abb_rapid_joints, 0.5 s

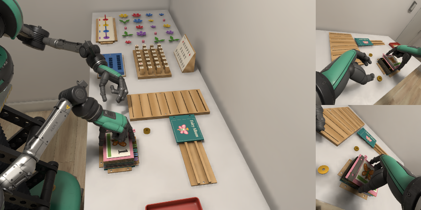R joints 45 52 -53 130 27 -84 57, 458 -140 52, 3 -5 -100, 100 7 2, 61, tips 16 -5 125, 16 97 126, 6 45 63, -10 43 56, -22 41 51. L joints 16 50 -27 124 66 -39 48, 438 48 81, -12 -81 -57, -99 14 1, 33, tips 15 -23 124, 24 -71 126, 7 -71 125, -10 -41 66, -22 -39 60. Torso joints 223. Base. Camera 503 -803 719, 10 78 -62, 99 -11 2
T_ROB_R: MoveAbsJ [45.3,51.6,-52.9,129.7,27.1,-84.0,57.4], vmax, fine, tool0;
T_ROB_R: g_MoveTo 60.5;
T_ROB_R: Set_thumb [15.8,-4.9,125.0];
T_ROB_R: Set_index [16.1,96.7,126.1];
T_ROB_R: Set_middle [6.3,44.5,62.9];
T_ROB_R: Set_ring [-10.3,43.1,56.1];
T_ROB_R: Set_little [-21.8,41.5,51.3];
T_ROB_L: MoveAbsJ [16.0,49.9,-27.3,123.9,66.1,-38.7,47.5], vmax, fine, tool0;
T_ROB_L: g_MoveTo 33.3;
T_ROB_L: Set_thumb [14.6,-22.8,124.2];
T_ROB_L: Set_index [23.8,-70.7,125.8];
T_ROB_L: Set_middle [6.6,-71.4,125.4];
T_ROB_L: Set_ring [-10.3,-40.5,65.8];
T_ROB_L: Set_little [-21.6,-38.6,59.6];
Set_torso [223.4];
Set_base [0.0,0.0,0.0];

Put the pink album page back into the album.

T_ROB_R: MoveAbsJ [45.3,51.1,-53.2,129.5,26.7,-84.2,57.4], vmax, fine, tool0;
T_ROB_R: g_MoveTo 45.6;
T_ROB_R: Set_thumb [12.5,27.2,126.1];
T_ROB_R: Set_index [16.6,68.5,127.2];
T_ROB_R: Set_middle [6.3,44.1,63.1];
T_ROB_R: Set_ring [-10.7,42.7,55.6];
T_ROB_R: Set_little [-21.2,40.9,51.6];
T_ROB_L: g_MoveTo 33.6;
T_ROB_L: Set_thumb [14.7,-22.3,124.6];
T_ROB_L: Set_index [23.7,-70.8,125.8];
T_ROB_L: Set_middle [6.5,-71.6,125.4];
T_ROB_L: Set_ring [-10.3,-40.4,65.1];
T_ROB_L: Set_little [-21.3,-38.6,59.6];
Set_base [0.0,0.1,0.0];
